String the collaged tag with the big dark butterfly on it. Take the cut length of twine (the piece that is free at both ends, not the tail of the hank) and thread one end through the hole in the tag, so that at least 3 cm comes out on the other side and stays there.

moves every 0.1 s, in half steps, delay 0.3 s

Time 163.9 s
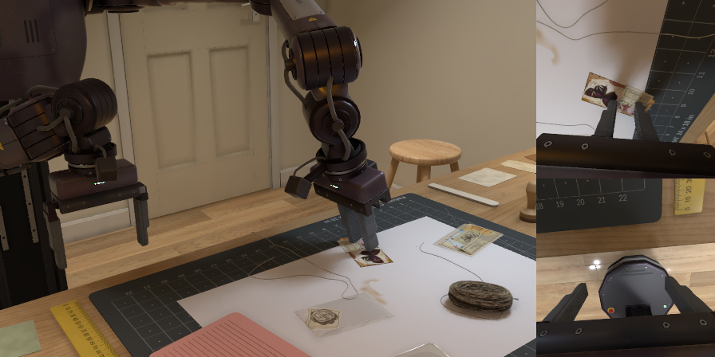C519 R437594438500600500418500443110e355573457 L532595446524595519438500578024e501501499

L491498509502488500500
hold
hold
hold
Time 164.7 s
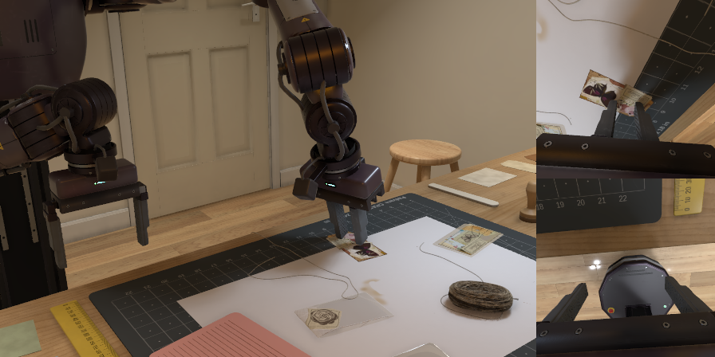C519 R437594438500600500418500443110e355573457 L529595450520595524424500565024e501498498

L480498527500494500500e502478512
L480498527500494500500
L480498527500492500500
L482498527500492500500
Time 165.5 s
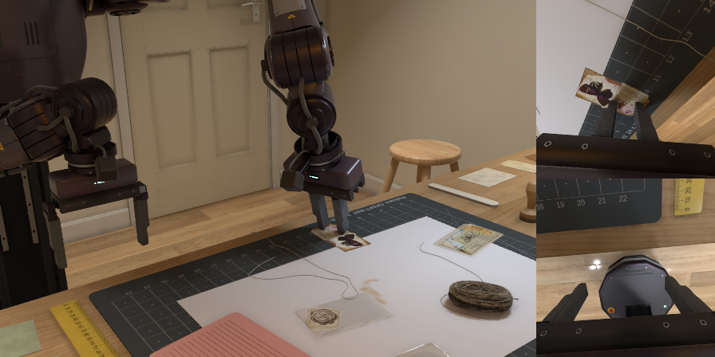C519 R437594438500600500418500443110e355573456 L522595460518595525418500557024e504493507

L483498521500494500500
L486498516
L491498509
hold
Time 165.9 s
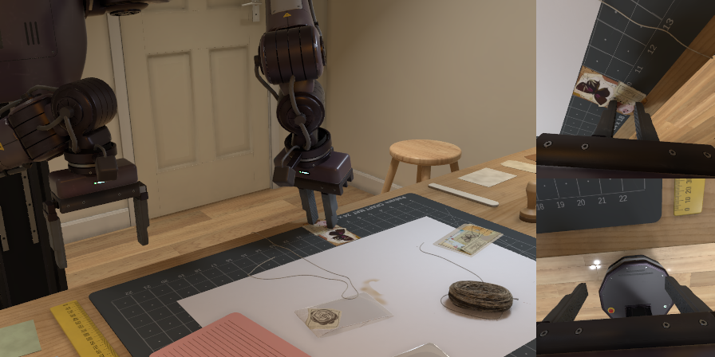C519 R437594438500600500418500443110e355573456 L518595466517595526416500554024e505493512

hold
L498496500
L500494500
L503492493
L508494485
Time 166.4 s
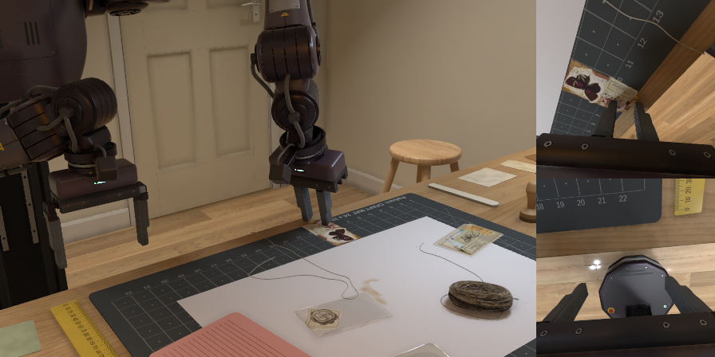C519 R437594438500600500418500443110e355573456 L517595467516595526415500553024e505493513

L514494476
L518494471
L517496469
L517500469
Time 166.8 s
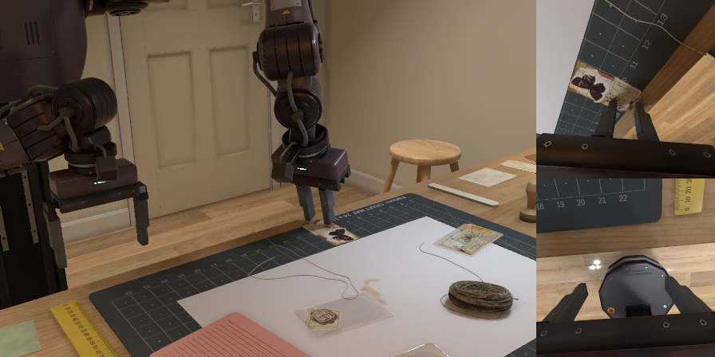C519 R437594438500600500418500443110e355573456 L518594465516595526415500553024e505493511

L516500473e491502465
L511500480e491502469
L504502489e495504483
L500504498e496504488
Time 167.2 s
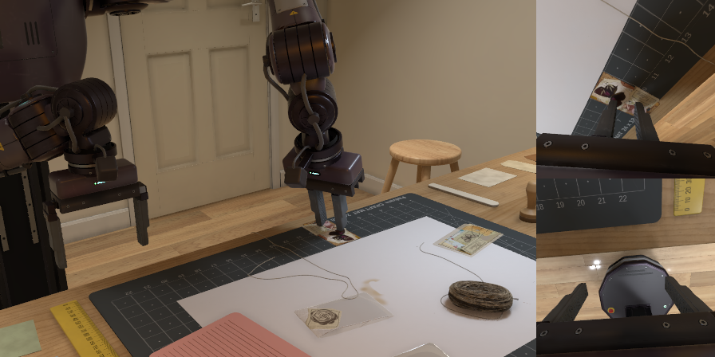C519 R437594438500600500418500443110e355573456 L523594458516595526415500553024e503494503

L498504500e496502490
L496500503e500506498
L493498509e503504506
L487498518e504498512
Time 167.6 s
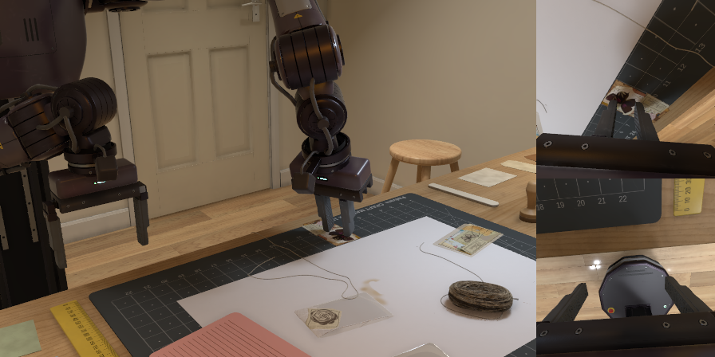C519 R437594438500600500418500443110e355573457 L525595456516595526415500553024e502494501

L481498523
L478498530
L479498532
L476498530
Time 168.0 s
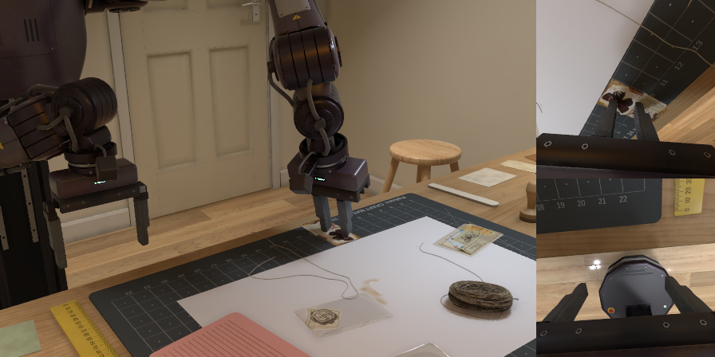C519 R437594438500600500418500443110e355572457 L524595457516595526415500553024e503493503

L476498530
L478498530
L482498525
L485498519
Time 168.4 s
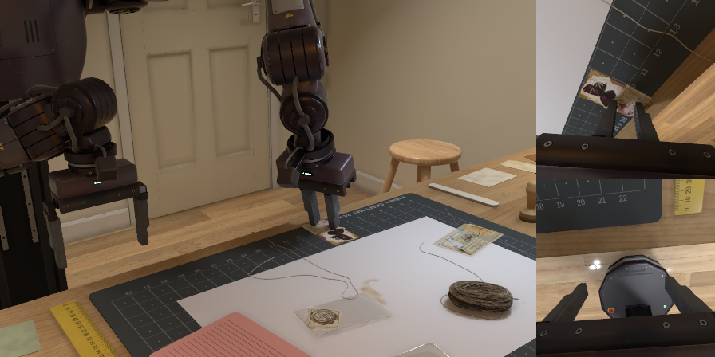C519 R437594438500600500418500443110e355573457 L519595465516595526415500553024e505493511

L489498510
hold
hold
L498496502
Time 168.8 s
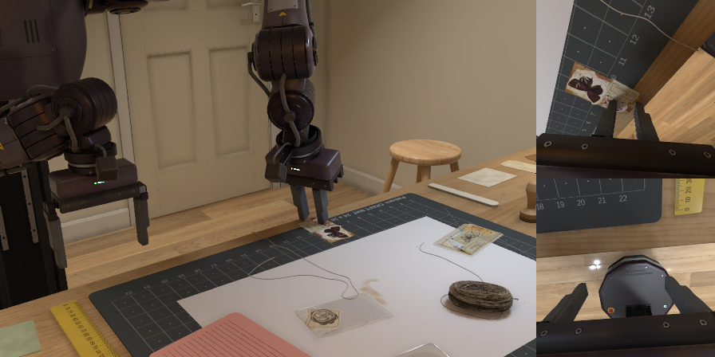C519 R437594438500600500418500443110e355573457 L516595469516595526415500553024e505493514

L498494500500498500500
L501492496496492501500
L502492490494484499500
L506494485490476500500
L507494483488472500500
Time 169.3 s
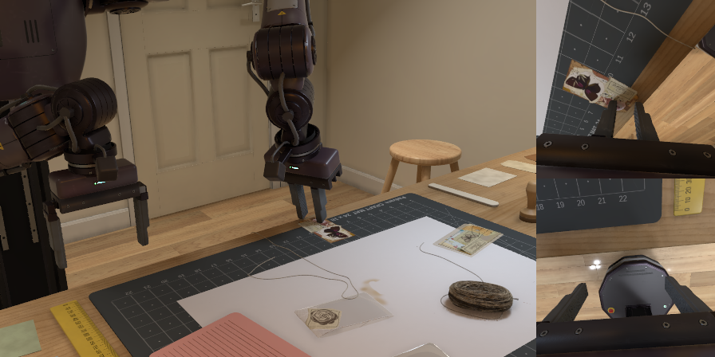C519 R437594438500600500418500443110e355573457 L515595469516595526414500552024e505493515

L509492480486470500500
L509494480486468500500
L509494478486468500500
L509494478486470500500
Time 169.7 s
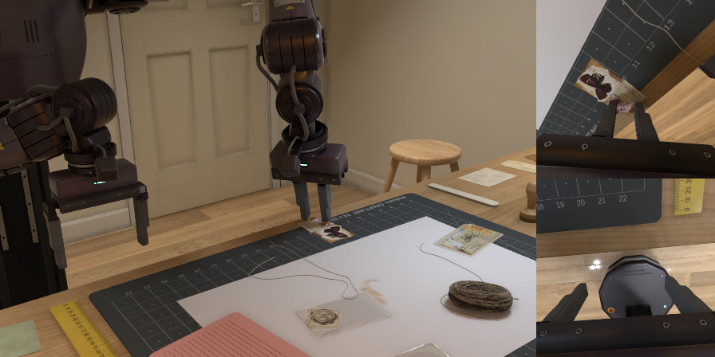C519 R437594438500600500418500443110e355573457 L517594466512597522407503538024e505493516

L509494478486470498500
L509496480488468498500e500500502
L509498480488468500500e500500502
L509498478486470500500
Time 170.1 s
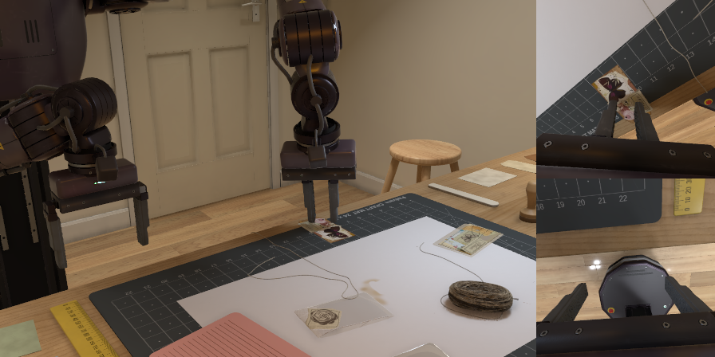C519 R437594438500600500418500443110e355573457 L520593461507599512401506511024e506495519

L509500480486470500500
L511502480486470500500
L511502480486470500500
L509502478486468498500
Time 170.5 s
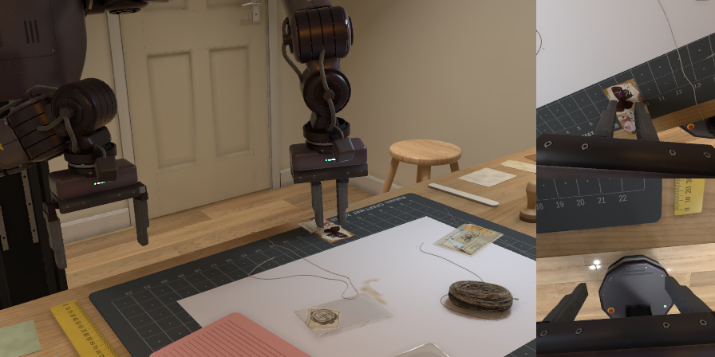C519 R437594438500600500418500443110e355573457 L522593457506600505401506489024e506495520

L509504478486468498500
L509504480488470500500
L510502484490476500500
L506500487490482500500
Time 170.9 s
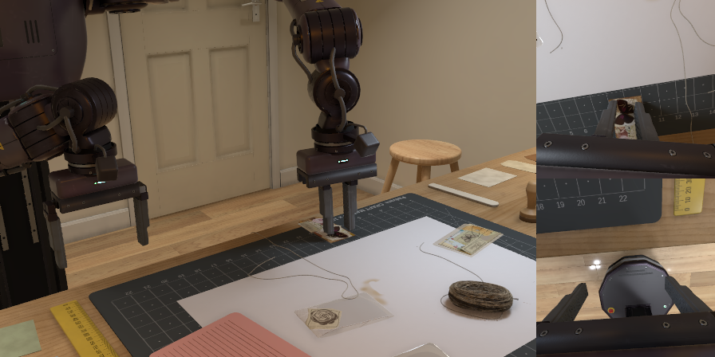C519 R437594438500600500418500443110e355573457 L525594452506600496406504466024e506497522

L503504493494490499500
L498508498
L496504499500500500500
L496502501
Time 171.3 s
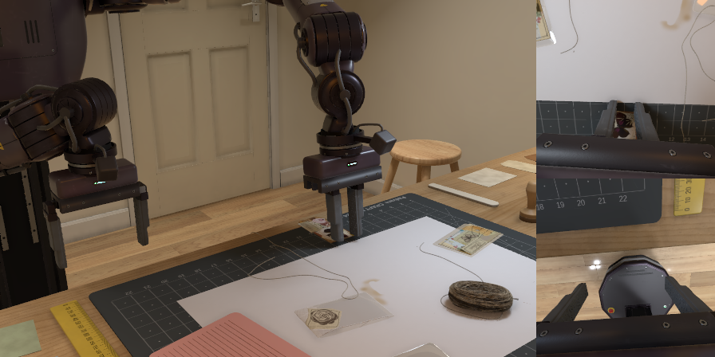C519 R437594438500600500418500443110e355573457 L527595448507599488415500447024e506499524

L497500505
L495500507
L493500509
L492500511
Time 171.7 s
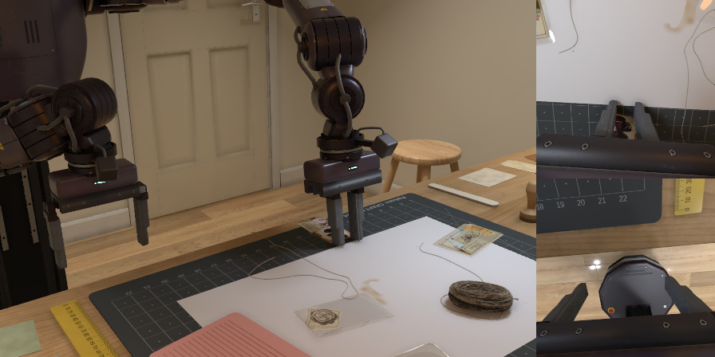C519 R437594438500600500418500443110e355573457 L527596448507599488415500447024e506500524

L490500514
L488500516
L487500520e500494516
L485500523
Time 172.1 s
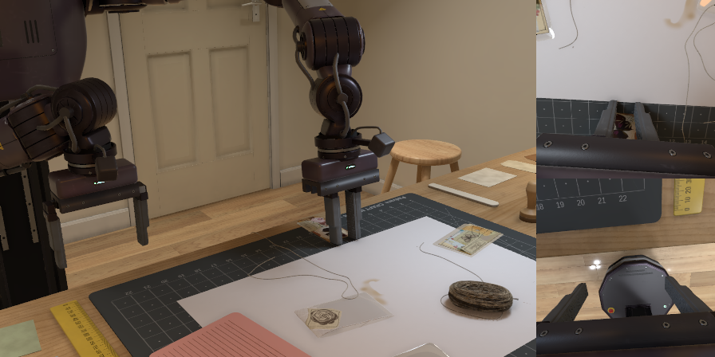C519 R437594438500600500418500443110e355573457 L526596450507599488415500447024e506500526

L485500521
L485500519
L488500516
L492500511
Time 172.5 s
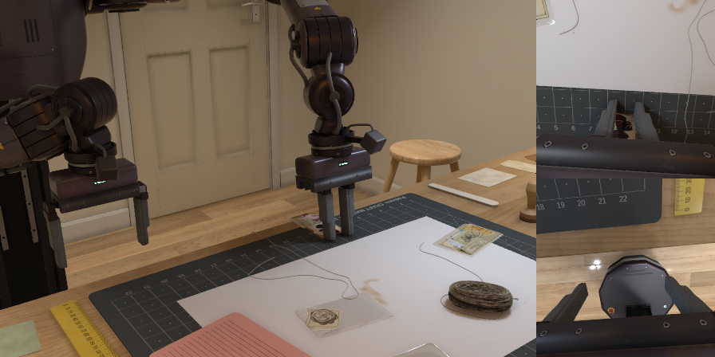C519 R437594438500600500418500443110e355573457 L524596454507599488415500447024e506499530

L497498505
L500496498
L501486496
L499476496
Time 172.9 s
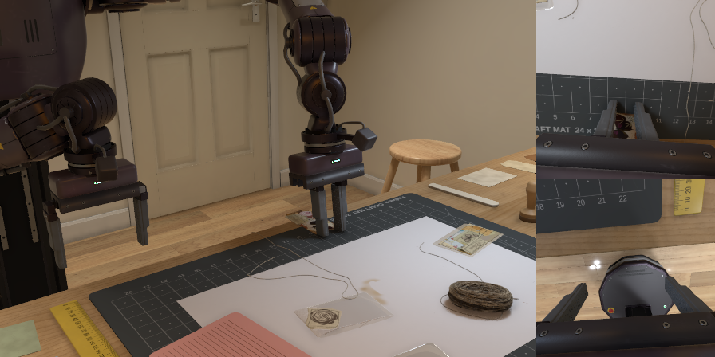C519 R437594438500600500418500443110e355573457 L522596457507599488415500447024e506499533

L498480498
L498492498
hold
hold
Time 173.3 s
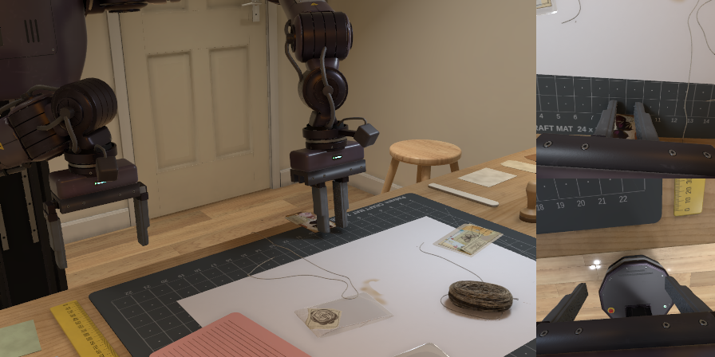C519 R437594438500600500418500443110e355573457 L522593456507599488415500447024e506498533

L482494501502498502500
L464488502504496501500
L447484500505496503500
L436482502507496505500
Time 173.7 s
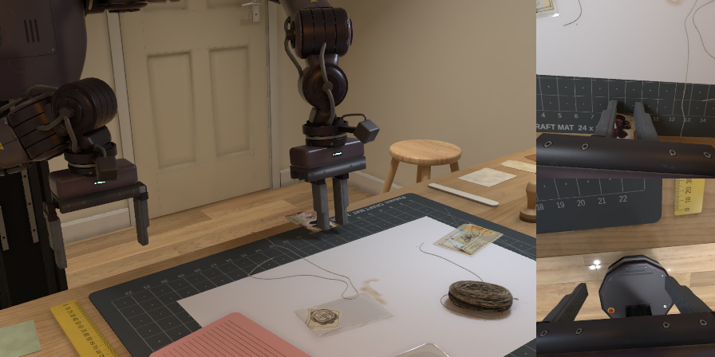C519 R437594438500600500418500443110e355573457 L522593456507599488415500447024e506498532

L430486507507496505500
L431494511507498505500
L432502517507498505500e500494490
L434508520507500505500
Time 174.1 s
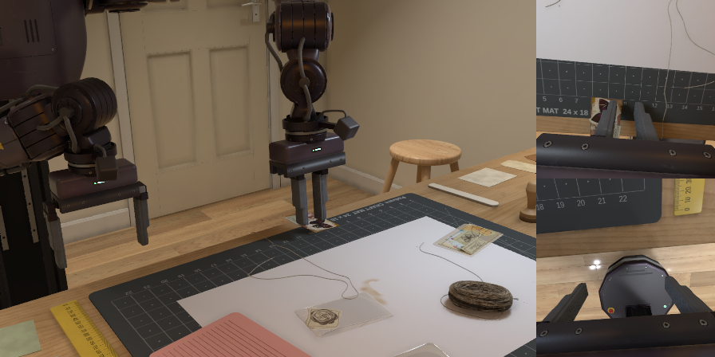C519 R437594438500600500418500443110e355573457 L510590456504600493417500444024e506498531

L436510520507500503500
L442510519507500503500
L459510512
L477508506
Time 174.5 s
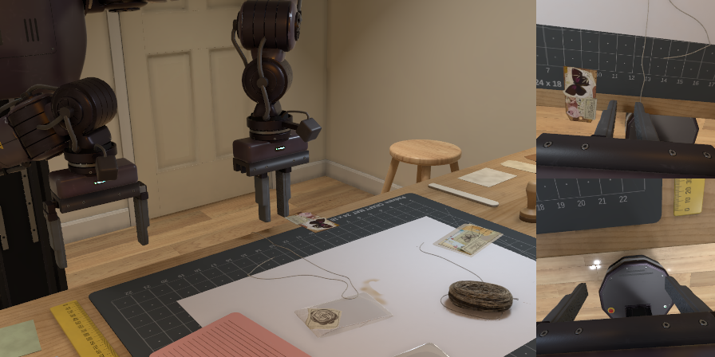C519 R437594438500600500418500443110e355572457 L496591460501600498417500444024e506497529

L488504504
hold
hold
hold
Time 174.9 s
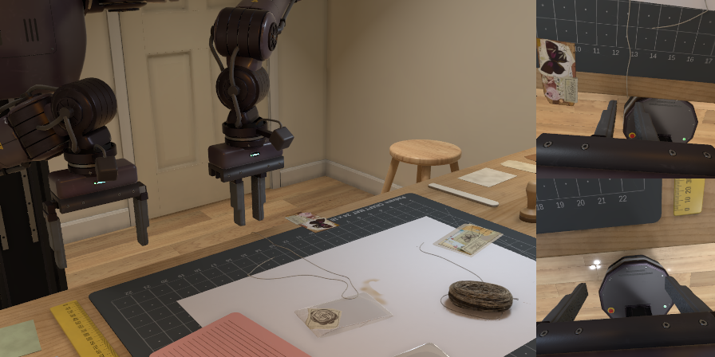C519 R437594438500600500418500443110e355572457 L489593462500600500418500443024e506498528

L498508498
L496520499
L496528501
L498532500
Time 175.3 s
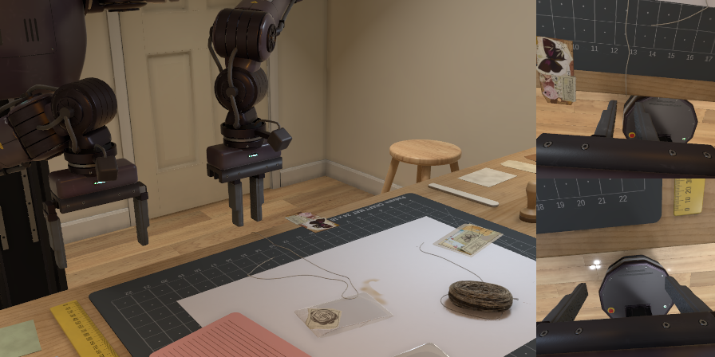C519 R437594438500600500418500443110e355572457 L488594462500600500418500443024e506499528

L498536500
L498536500
L498530500
L496522503
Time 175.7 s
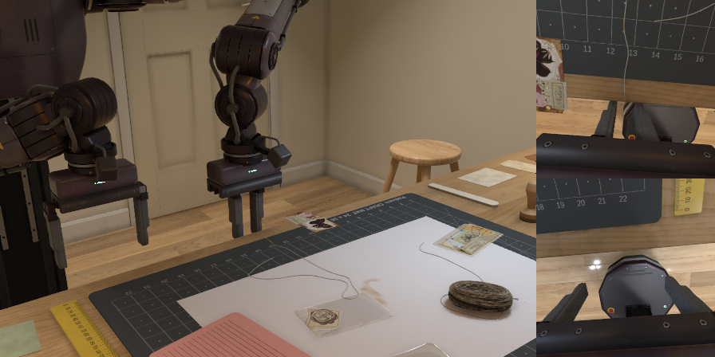C519 R437594438500600500418500443110e355572457 L488601462500600500417500443024e506502526

L498510502
L498502500
hold
L498498500500500500497
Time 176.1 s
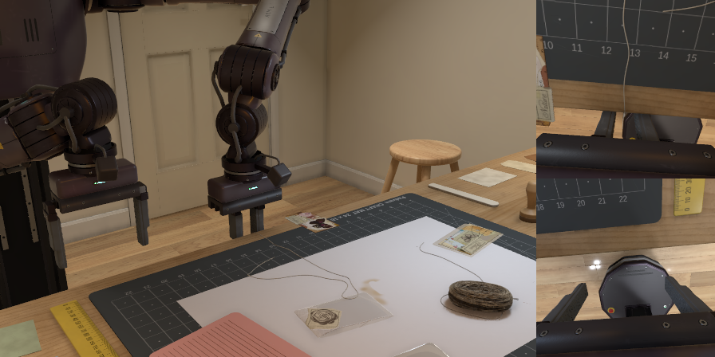C519 R437594438500600500418500443110e355572457 L488607462500600500417500444024e506504525

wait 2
L498498500500500500496
hold
L498498500500500500497
hold
L498498500500500500497
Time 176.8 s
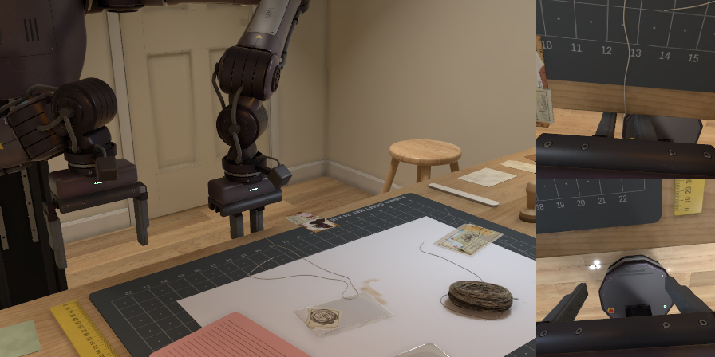C519 R437594438500600500418500443110e355572457 L488607462500600500417500444020e506504525

hold
L498498500500500500497
hold
L496498501500500498497
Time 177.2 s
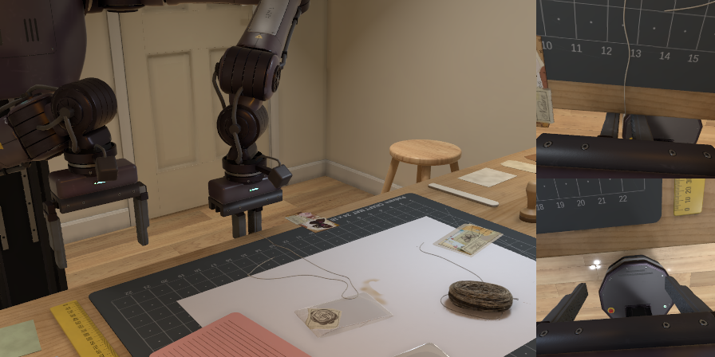C519 R437594438500600500418500443110e355572457 L488607462500600500417500444014e506504525

hold
L498498500500500500497
hold
hold
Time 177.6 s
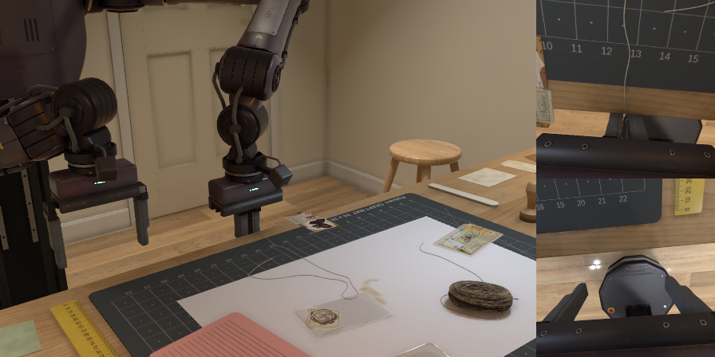C519 R437594438500600500418500443110e355572457 L488607462500600500417500444006e506504525

hold
hold
hold
hold
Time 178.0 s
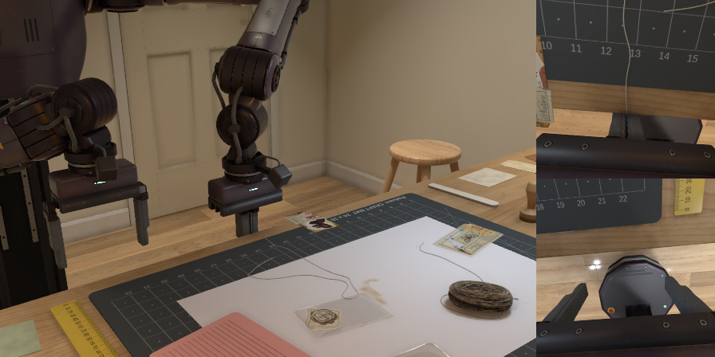C519 R437594438500600500418500443110e355572457 L488607462500600500417500444001e506504525

hold
L497484505
L495468507
L496456511e502478516
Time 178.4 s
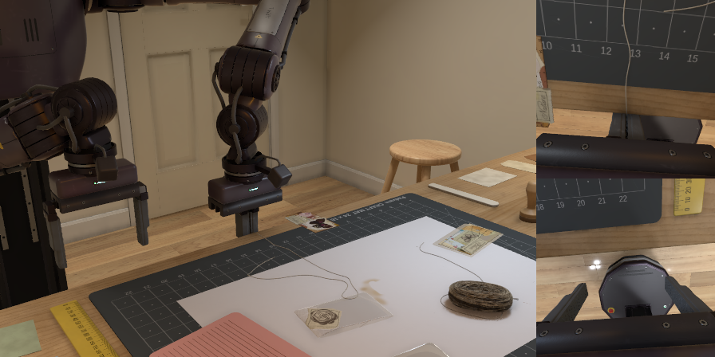C519 R437594438500600500418500443110e355572457 L488607462500600500417500444001e506504525

L496446513
L502438512
L506434511
L510432513e498474527
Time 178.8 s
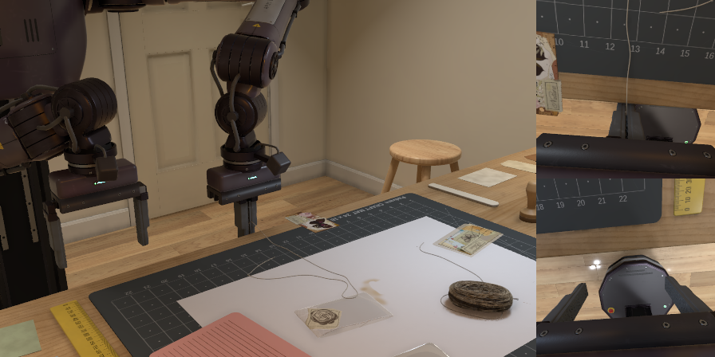C519 R437594438500600500418500443110e355573456 L488600464500600500417500444001e506500529

L510432513e497466523
L512434512e495460519
L517438516e493462523
L523450521e492476528
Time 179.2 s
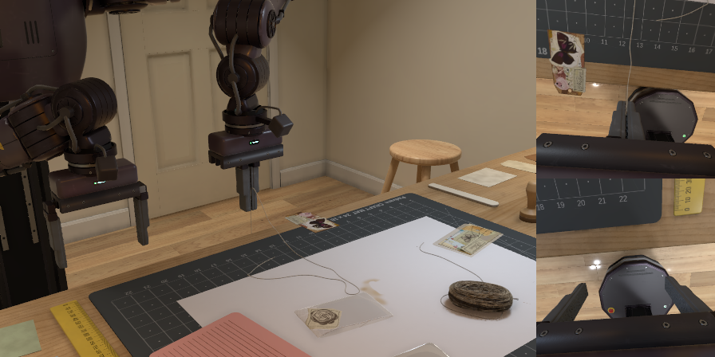C519 R437594438500600500418500443110e355573457 L489587466500600500418500443001e506496534

L532468523e492488528
L537486527
L538494526
L539500528
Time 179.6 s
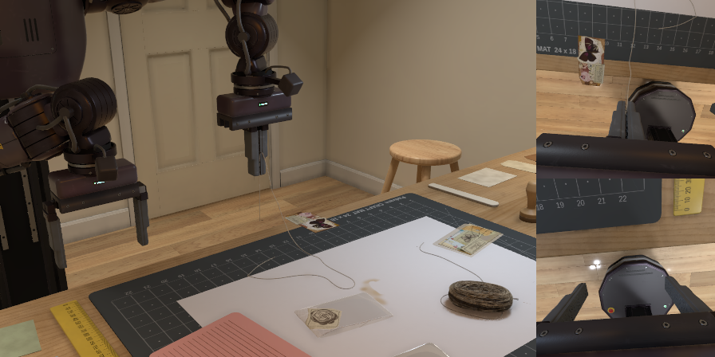C519 R437594438500600500418500443110e355573457 L495573470500600500417500444001e504489542

L537502527
L528500522
L519498515
L511498508
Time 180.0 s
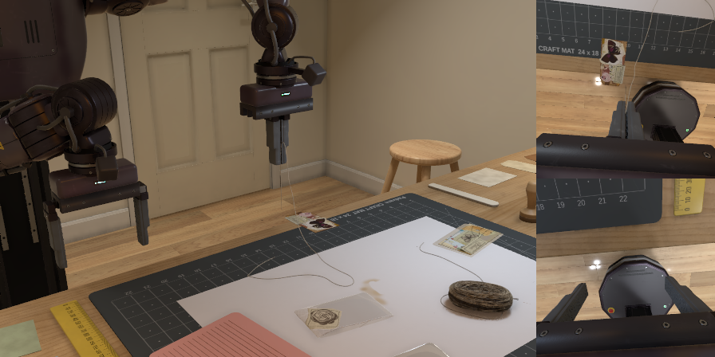C519 R437594438500600500418500443110e355573457 L503572475500600500417500444001e503491547

L507498505e499492504
L503498504
hold
hold
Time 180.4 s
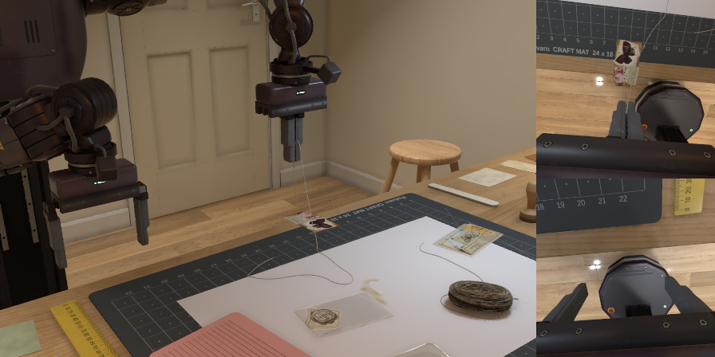C519 R437594438500600500418500443110e355573457 L508573479500600500417500444001e502492550

hold
hold
hold
hold
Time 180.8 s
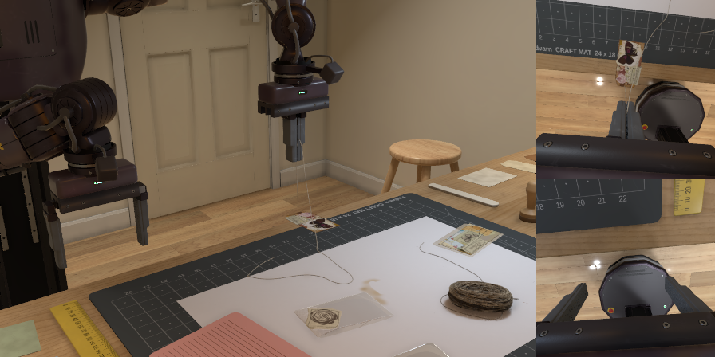C519 R437594438500600500418500443110e355573457 L508573479500600500417500444001e501491550

hold
hold
hold
hold
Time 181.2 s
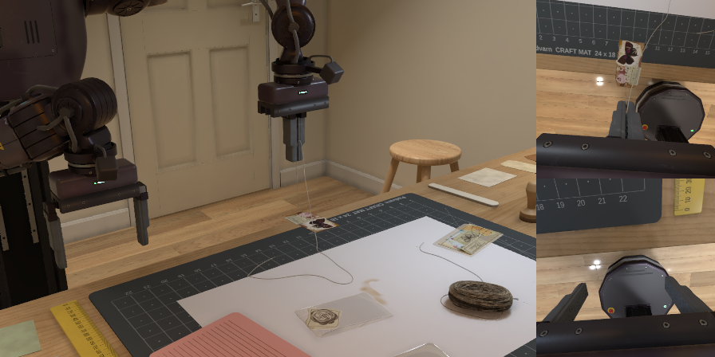C519 R437594438500600500418500443110e355573457 L508573479500600500417500444001e501491550

hold
hold
hold
hold
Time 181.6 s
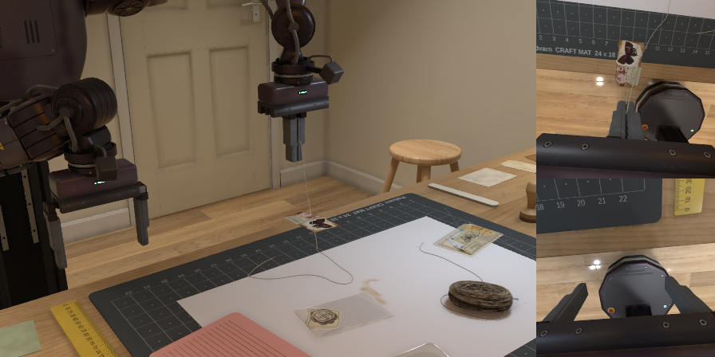C519 R437594438500600500418500443110e355573457 L508573479500600500417500444001e501491550

hold
hold
hold
hold
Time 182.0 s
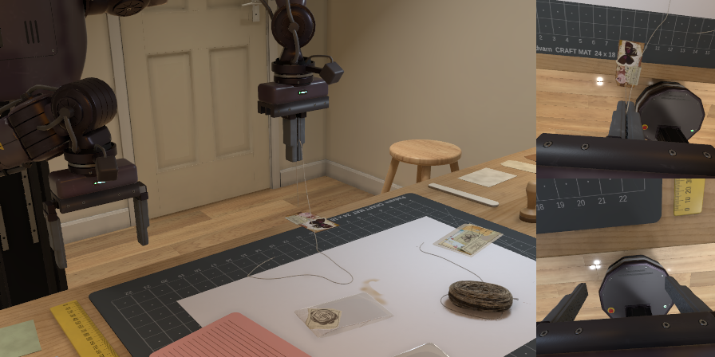C519 R437594438500600500418500443110e355573457 L508573479500600500417500444001e501491550

hold
hold
hold
hold
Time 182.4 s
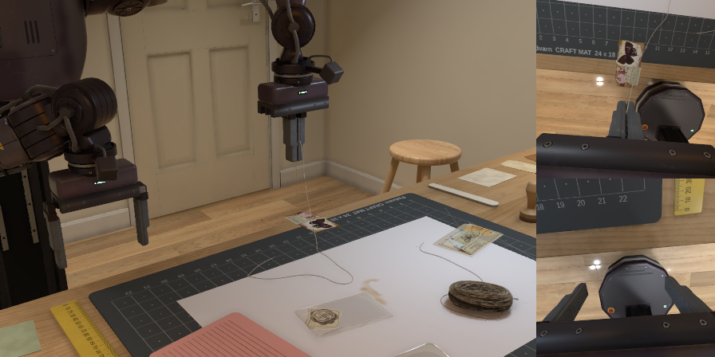C519 R437594438500600500418500443110e355573457 L508573479500600500417500444001e501491550

hold
hold
hold
hold
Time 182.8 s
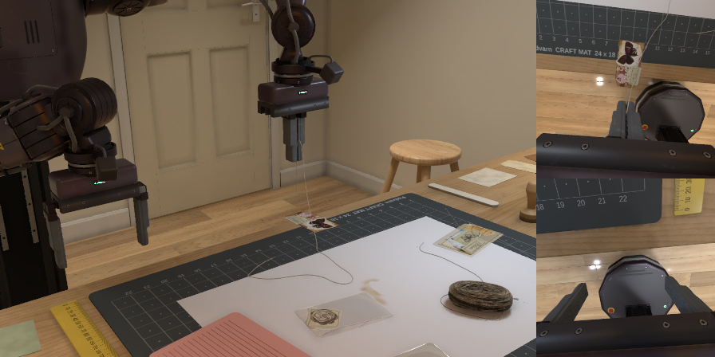C519 R437594438500600500418500443110e355573457 L508573479500600500417500444001e501491550

hold
hold
hold
hold
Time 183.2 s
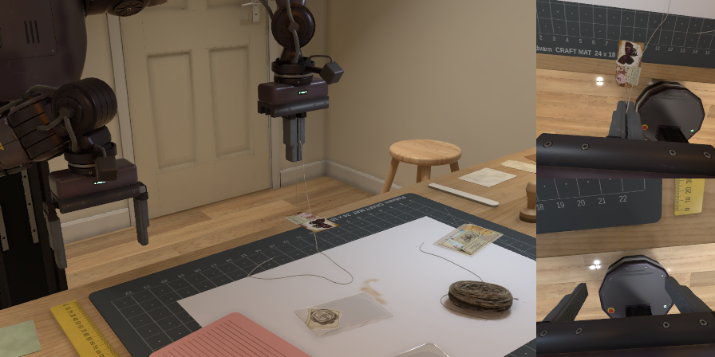C519 R437594438500600500418500443110e355573457 L508573479500600500417500444001e501491550

hold
hold
hold
hold
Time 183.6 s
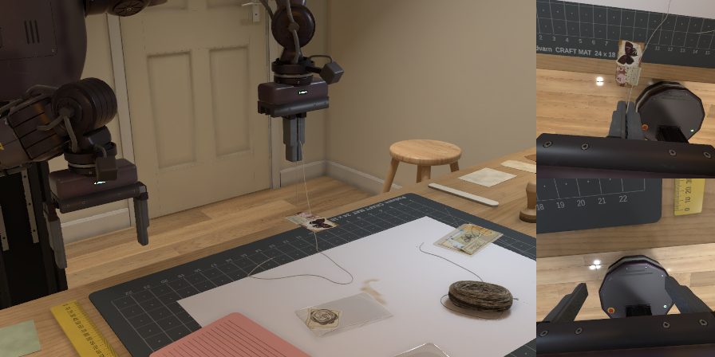C519 R437594438500600500418500443110e355573457 L508573479500600500417500444001e501491550

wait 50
L496500503
L496502503
L496504503
L496506501
L496506501
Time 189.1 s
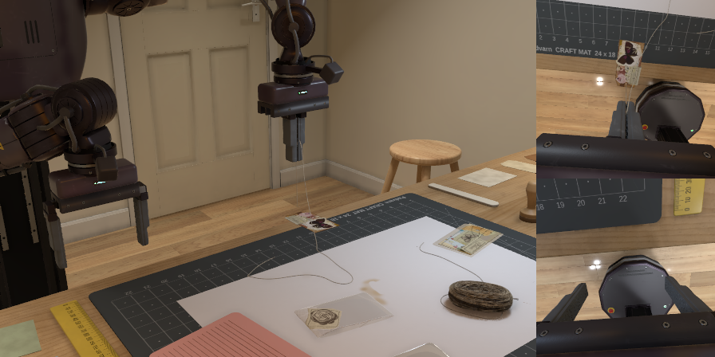C519 R437594438500600500418500443110e355573457 L508573479500600500417500444001e501491550

L498506500
L498506500
L498508500
L496508501
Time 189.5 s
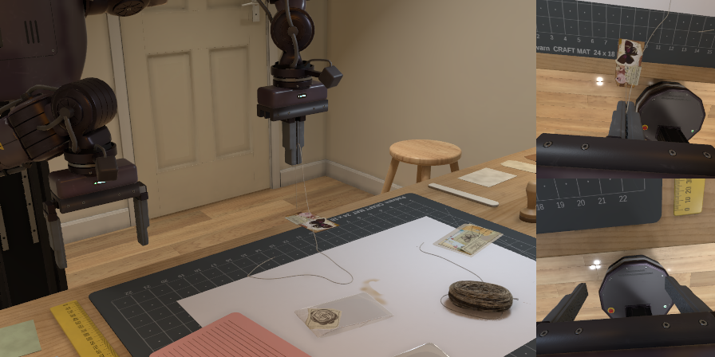C519 R437594438500600500418500443110e355573457 L508575479500600500417500444001e502492550

L496508501
L498508502
L498510502
L498512500
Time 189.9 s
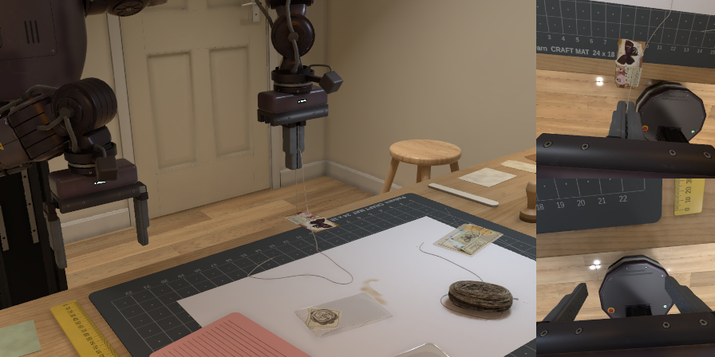C519 R437594438500600500418500443110e355573457 L508577479500600500417500444001e502492550

L498508500
hold
hold
hold
